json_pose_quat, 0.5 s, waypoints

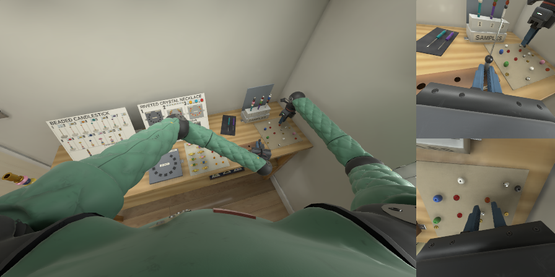R 800 -583 60, -1 1 -100, 53 -85 -1, 26. L 604 -355 73, 92 -20 -33, -21 -98 0, 10. Base. Camera 136 -11 847, 56 -2 -83, -4 -100 0
{"right": {"position": [0.800, -0.583, 0.060], "rotation": [0.004, -0.962, -0.274, 0.002], "gripper": 0.026}, "left": {"position": [0.604, -0.355, 0.073], "rotation": [0.061, 0.812, -0.087, 0.574], "gripper": 0.010}, "base": [0.000, 0.000, 0.000]}

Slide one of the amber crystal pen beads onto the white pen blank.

{"right": {"position": [0.803, -0.586, 0.017], "rotation": [0.001, -0.962, -0.274, 0.001]}, "left": {"position": [0.604, -0.355, 0.070], "rotation": [0.060, 0.815, -0.088, 0.570], "gripper": 0.000}}
